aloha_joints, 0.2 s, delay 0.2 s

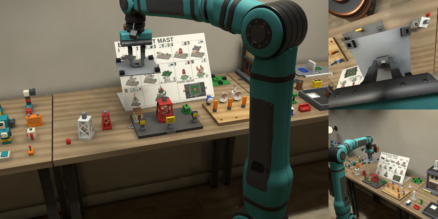R joints -29 1 96 0 83 28, 591 289 251, 0 0 -100, -2 100 0, 31. Camera -605 434 707, 86 -18 -48, -20 -98 0
[-0.500, 0.009, 1.675, -0.001, 1.452, 0.484, 0.28]

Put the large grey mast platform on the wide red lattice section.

[-0.398, -0.083, 1.907, -0.003, 1.322, 0.342, 0.18]
